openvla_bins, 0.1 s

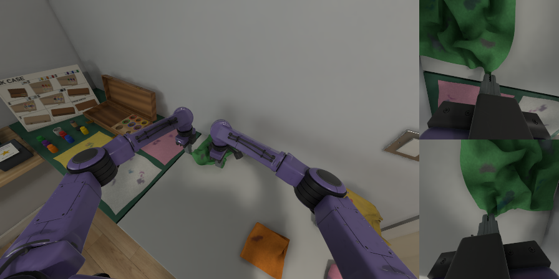R 43 112 721, 0 70 72, 48 -63 61, 2. L -107 53 778, 0 70 72, -49 63 -60, 2. Base. Head 6 46. Camera 1454, 0 -70 -72

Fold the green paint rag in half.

128 128 128 128 128 128 0 128 128 128 128 128 128 0 128 128 128 128 128
